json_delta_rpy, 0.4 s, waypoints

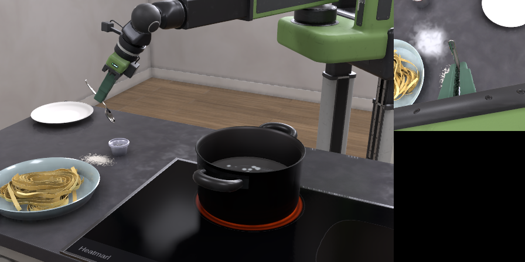R 822 243 163, 45 -31 -84, -51 -86 5, 6. Camera 982 1586 624, -28 -88 -39, -95 31 0

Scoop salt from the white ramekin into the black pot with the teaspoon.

{"arm": {"position": {"x": -0.1, "y": 0.0, "z": -47.9}, "rotation": {"roll": -0.6, "pitch": -0.8, "yaw": 0.0}, "grip": 0.00}}
